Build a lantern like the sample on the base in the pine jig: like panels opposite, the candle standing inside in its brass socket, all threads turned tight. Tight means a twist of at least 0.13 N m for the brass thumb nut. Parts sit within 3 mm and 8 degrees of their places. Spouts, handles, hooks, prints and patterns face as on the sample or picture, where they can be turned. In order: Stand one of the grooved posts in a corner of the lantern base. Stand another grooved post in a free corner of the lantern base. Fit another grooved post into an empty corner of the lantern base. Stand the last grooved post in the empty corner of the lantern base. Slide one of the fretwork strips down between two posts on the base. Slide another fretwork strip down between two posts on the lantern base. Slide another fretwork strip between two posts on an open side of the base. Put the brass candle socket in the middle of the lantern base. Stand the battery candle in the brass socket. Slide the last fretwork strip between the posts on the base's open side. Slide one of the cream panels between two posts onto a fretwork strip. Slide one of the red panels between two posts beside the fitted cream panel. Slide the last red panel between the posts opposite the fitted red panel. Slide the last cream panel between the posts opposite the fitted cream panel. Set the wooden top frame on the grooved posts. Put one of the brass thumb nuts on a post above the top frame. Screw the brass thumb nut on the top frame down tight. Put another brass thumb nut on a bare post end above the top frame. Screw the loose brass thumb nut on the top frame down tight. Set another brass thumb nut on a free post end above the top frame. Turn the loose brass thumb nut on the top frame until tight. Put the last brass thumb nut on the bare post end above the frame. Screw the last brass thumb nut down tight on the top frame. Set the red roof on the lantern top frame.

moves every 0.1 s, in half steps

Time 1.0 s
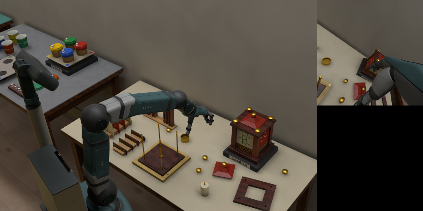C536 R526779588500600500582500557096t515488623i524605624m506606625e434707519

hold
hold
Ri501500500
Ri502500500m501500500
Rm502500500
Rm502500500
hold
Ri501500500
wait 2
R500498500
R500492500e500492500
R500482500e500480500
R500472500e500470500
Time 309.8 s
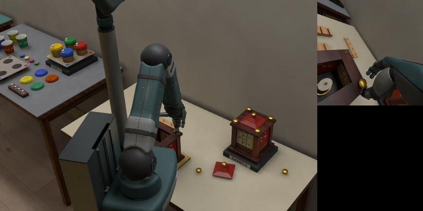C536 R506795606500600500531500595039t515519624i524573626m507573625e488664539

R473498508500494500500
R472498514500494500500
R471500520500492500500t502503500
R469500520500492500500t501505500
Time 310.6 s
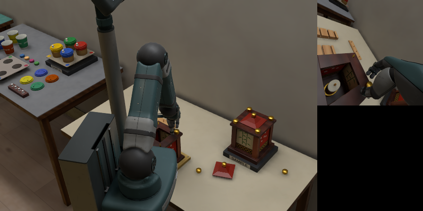C536 R499795606500600500526500597036t515522624i524573626m507573625e485663539

R524500487t500499500
hold
hold
R500500498
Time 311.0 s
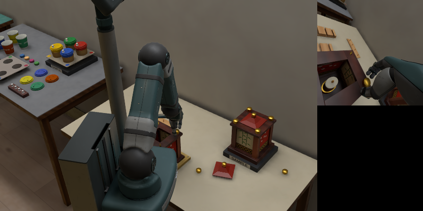C536 R502795604500600500528500596037t515521624i524573626m507573625e487663539

R500500498500498498500t500501500i500499500
R498502500498482488500t500506499i500496499m500498499
R496506499496462475500t500501500i500499500m499500500
R494504499495454467500t500506499i500497500m500497500
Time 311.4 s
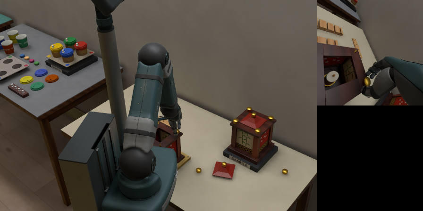C536 R502795604513599499511500599033t515524624i524571625m506572625e486663539

R494502497499452465500t500503500i500496500m500497501
R492500497503452462500t500510500i500489500m500489500
R493500495505456462500t500502500i500497500m500497500
R496500497503472476500t501510497i499495498m500495498
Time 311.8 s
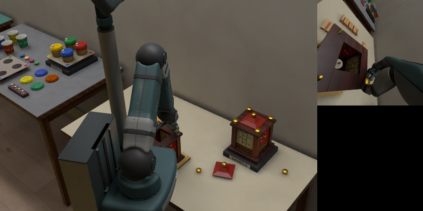C536 R502795604537592509478500598021t516529624i524565626m506565625e485663540

R498500500499494496500t502520493i498491496m499493496
R502500502497520518500t502528489i498486495m499488495
R505498505495538532500t502526490
R505498505497546536500t503526490i498486496
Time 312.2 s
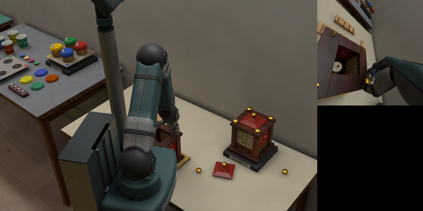C536 R502796604525597501494500600015t515532623i524563624m506562623e485663540

R507498505501548536500
R508498503503548535500t503527489
R508500501505550533500
R506500499509550534500
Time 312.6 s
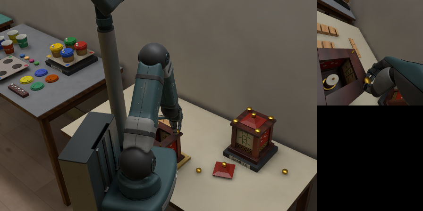C536 R502795604500600500528500596015t515532624i523562625m506562623e487663539

R506500499512550532500
R506500499515548533500
R505500497518548531500
R505500497522548531500
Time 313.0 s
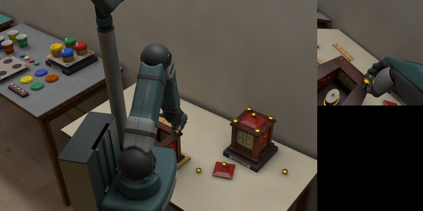C536 R503795603480597515560500580015t515532624i523563625m505562623e489664539

R505500495524546530500t503521493i499490497m500493498
R503500496517530521500t501507498i499497499m500498499
R500498500507510507500t500499500i500501500m500501500
R497498504492484489500t500497500i499503500m500503500
